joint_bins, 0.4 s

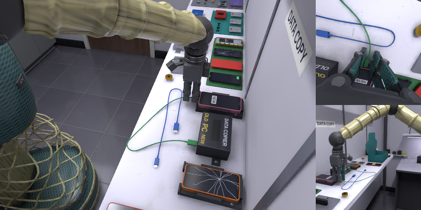R joints 132 23 36 92 -48 -61 62, 808 -150 36, 1 0 -100, 39 92 0, 20. Torso joints 527. Camera 635 -696 563, 7 70 -72, 99 -13 -3

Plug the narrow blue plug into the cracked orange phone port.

129 128 128 128 129 127 128 82 128
